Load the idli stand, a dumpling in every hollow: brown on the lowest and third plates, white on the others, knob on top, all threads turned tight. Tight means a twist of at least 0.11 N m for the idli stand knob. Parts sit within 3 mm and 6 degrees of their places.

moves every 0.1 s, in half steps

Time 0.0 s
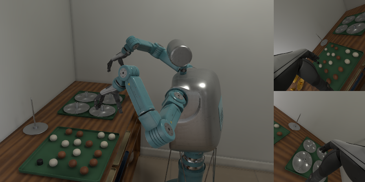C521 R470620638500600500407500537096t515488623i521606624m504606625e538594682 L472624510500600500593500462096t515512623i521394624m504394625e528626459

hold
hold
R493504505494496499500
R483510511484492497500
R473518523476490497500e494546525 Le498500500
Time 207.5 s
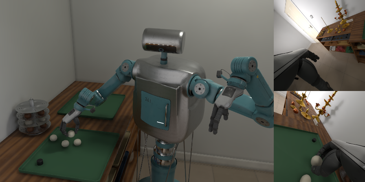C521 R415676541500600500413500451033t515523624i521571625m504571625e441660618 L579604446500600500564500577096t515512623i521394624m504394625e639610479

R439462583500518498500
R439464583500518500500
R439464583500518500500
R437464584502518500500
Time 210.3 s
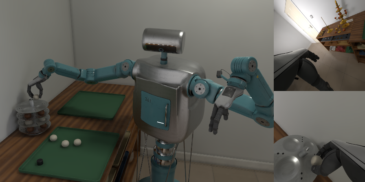C521 R347653603500600500400500508032t516523624i521571625m504570625e428630639 L579604446500600500564500577096t515512623i521394624m504394625e639610479

R500542500
R500534500
R500520500t500502500i500498500m500499500
R500508500t500499500i500500501m500500501
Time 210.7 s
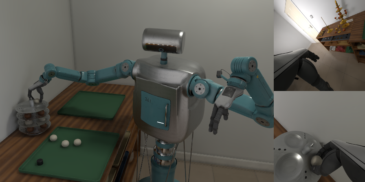C521 R347660603500600500400500508032t516523624i521571625m504570625e430633639 L579604446500600500564500577096t515512623i521394624m504394625e639610479

R500502500i500501500m500501500
Rt500498500i500502500m500502500
R500494500t500498500i500503499m500503499
R500478500t500497500i500503500m500504500
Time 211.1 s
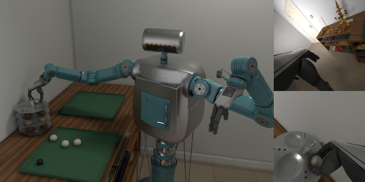C521 R347659603500600500400500508037t515521624i521574625m504573625e430633639 L579604446500600500564500577096t515512623i521394624m504394625e639610479

R508456493500496500500t500495500i500504500m500505500
R523434487500490500500
R547438473500480500500
R573464459500470500500
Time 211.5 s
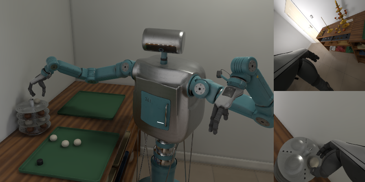C521 R352648600500600500400500501045t515517624i521577625m504577625e429630641 L579604446500600500564500577096t515512623i521394624m504394625e639610479

R587498447500464500500
R590522444500462498500
R588538444500462498500
R586546443498462498500
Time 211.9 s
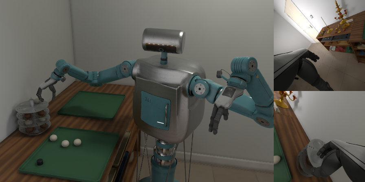C521 R372652587499600500404500471045t515517624i521577625m504577625e434637644 L579604446500600500564500577096t515512623i521394624m504394625e639610479

R584552443498464498500e529540508
R582554444500464498500
R582556444500464498500
R580556444498464500500
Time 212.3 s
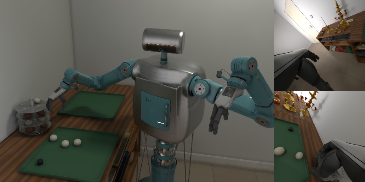C521 R388662577500600501413500450045t515517624i521577625m504577625e440645646 L579604446500600500564500577096t515512623i521394624m504394625e639610479

R579558446498466500500
R579558446500466500500
R577556445500466498500
R579556446500464498500
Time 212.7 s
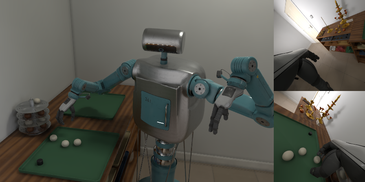C521 R404674565500600500428500430045t515517624i521577625m504577625e445651645 L579604446500600500564500577096t515512623i521394624m504394625e639610479

R577556447498466500500
R575554449498468500500
R563544456500472500500
R544530469500480500500
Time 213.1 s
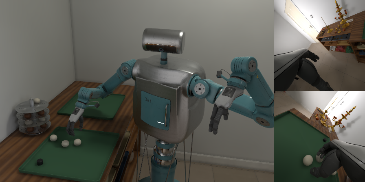C521 R421685554499600500448500415045t515517624i521577625m504577625e449656643 L579604446500600500564500577096t515512623i521394624m504394625e639610479

R524516483498490500500
R510506494498496498500
hold
hold
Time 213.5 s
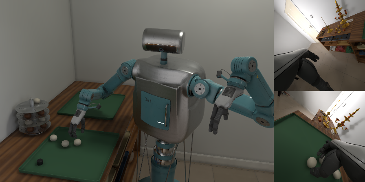C521 R423687552500600500451500413045t515517624i521577625m504577625e449657642 L579604446500600500564500577096t515512623i521394624m504394625e639610479

hold
hold
R497510495
R494522490
R492538488
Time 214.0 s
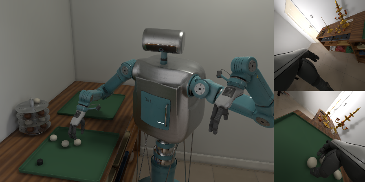C521 R422689551501600500450500413045t515517624i521577625m504577625e450658641 L579604446500600500564500577096t515512623i521394624m504394625e639610479

R492548488t500504500i500497500m500497500
R495544493t500507500i500495500m500495500
R498532498t500506500
R500516500t500505500i500495500m500495500
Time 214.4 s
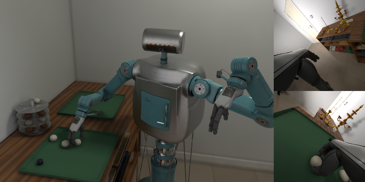C521 R421697550501600500450500413037t515521625i521573625m504573625e452661640 L579604446500600500564500577096t515512623i521394624m504394625e639610479

R500506500t500499500i500501500m500495500
Rt500502500i500499500m501500500
Rt500506499i500497500m501500500
Rt500506499i500497500
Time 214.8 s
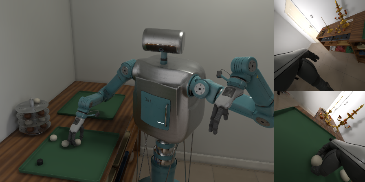C521 R421698550500600500450500413035t515522625i522572626m504572625e452661640 L579604446500600500564500577096t515512623i521394624m504394625e639610479

R500498500m500498499
R500486500
R498468500i499497499
R486442499500504502500
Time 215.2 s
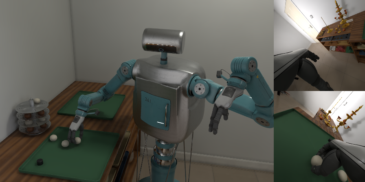C521 R421695550500600500450500413034t515523624i521572626m504572625e451660640 L579604446500600500564500577096t515512623i521394624m504394625e639610479

R469422501502512500500
R444420502500522500500
R421430503500532500500
R409444505500536500500m500499500
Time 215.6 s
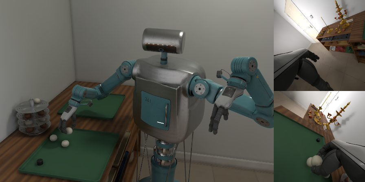C521 R408678550500600500436500424033t515523624i521572625m504571625e444656635 L579604446500600500564500577096t515512623i521394624m504394625e639610479

R405456506500538500500
R403462505500538500500
R403462505500538500500t500504499i500497500
R405462506500538502500t500505499m500498500
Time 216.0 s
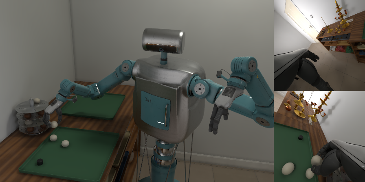C521 R387670552501600500417501444033t515523624i521572625m504571625e436652626 L579604446500600500564500577096t515512623i521394624m504394625e639610479

R405464506500538502500
R405464506502538502500
R403464503502538500500
R403464503500538502500
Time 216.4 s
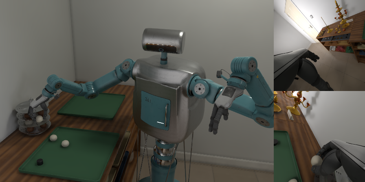C521 R367662553501600500405501469032t515524624i521571625m504571625e430646615 L579604446500600500564500577096t515512623i521394624m504394625e639610479

R405464506500538502500
R408464509500538502500
R412466511500540502500
R418470519502540502500
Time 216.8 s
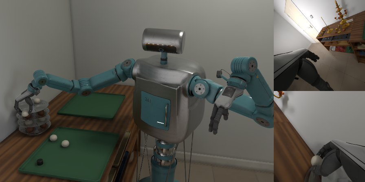C521 R348655555501600500400501497032t515524624i521571625m504571625e424635602 L579604446500600500564500577096t515512623i521394624m504394625e639610479

R428474529502538502500
R438478540502538502500
R447482546500538502500
R457486556500538502500
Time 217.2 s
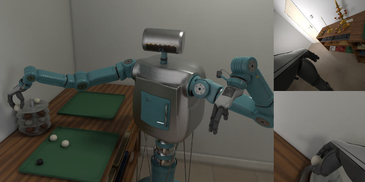C521 R336650564501600499403501525032t515524624i521571625m504571625e421622593 L579604446500600500564500577096t515512623i521394624m504394625e639610479

R466490564502538502500
R476494574502538502500
R484496581502538502500
R491498586500536500500
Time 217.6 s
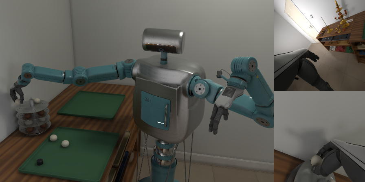C521 R331649579500600500413500550032t515524624i521571625m504571625e420615594 L579604446500600500564500577096t515512623i521394624m504394625e639610479

R498502584500534500500
R500502566502526500500
R501502541502516500500t501504499i501496499
R500500518
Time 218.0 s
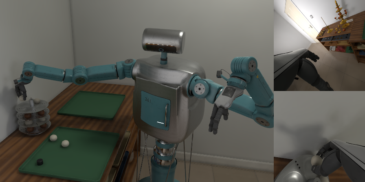C521 R331650592500600500423500564032t515524624i521571625m504571625e419615599 L579604446500600500564500577096t515512623i521394624m504394625e639610479

R501500506500502500500
hold
hold
R500508500
R500520498
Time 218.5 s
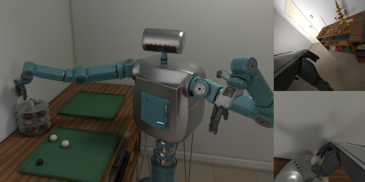C521 R331650592500600500423500564031t515524624i522570625m504570625e419615599 L579604446500600500564500577096t515512623i521394624m504394625e639610479

R500534498
R500542498
R502538500
R500528500t501503500i499498500
